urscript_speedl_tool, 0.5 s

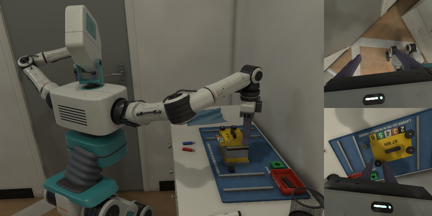R 300 496 884, 0 100 0, 39 0 92, 34. L -487 453 1522, 0 100 0, 86 0 -52, 128. Base. Camera 610, -2 37 93, 100 6 0

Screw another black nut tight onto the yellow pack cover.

speedl(in_tool([0.000, 0.000, 0.000, 0.00, 0.00, -0.47]), a=5) # right
rq_move(219) # right
speedl(in_tool([0.000, 0.000, 0.000, 0.00, 0.00, 0.00]), a=5) # left
rq_move(0) # left
set_base([0.000, 0.000, 0.000])
